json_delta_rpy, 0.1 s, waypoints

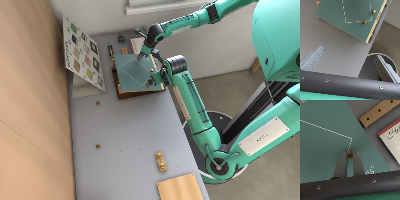R 613 -288 102, 44 0 -90, -18 -98 -9, 12. L 515 2 257, 21 -37 -91, -87 -50 1, 110. Base. Camera 588 581 1019, -4 -53 -85, -100 0 4

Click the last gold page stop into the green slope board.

{"right": {"position": {"x": 1.4, "y": 0.7, "z": -4.9}, "rotation": {"roll": 0.0, "pitch": -0.1, "yaw": 0.0}, "grip": 0.00}, "left": {"position": {"x": 0.5, "y": 0.4, "z": -0.6}, "rotation": {"roll": 0.3, "pitch": 0.1, "yaw": -0.2}}, "base": {"forward": 0.1, "left": 0.0, "turn_left": 0.0}}
